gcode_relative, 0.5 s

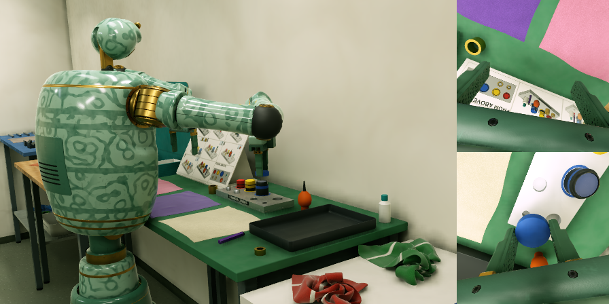R 411 -308 976, 0 0 -100, 90 43 0, 43. L 431 108 1004, 1 0 -100, 0 100 0, 110. Base. Camera -801 -1448 1336, 67 72 -17, 72 -69 -5

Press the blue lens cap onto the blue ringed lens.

T1 G91 G1 X57.5 Y53.6 Z-15.7 A-0.1 B0.1 C8.7 S32.8
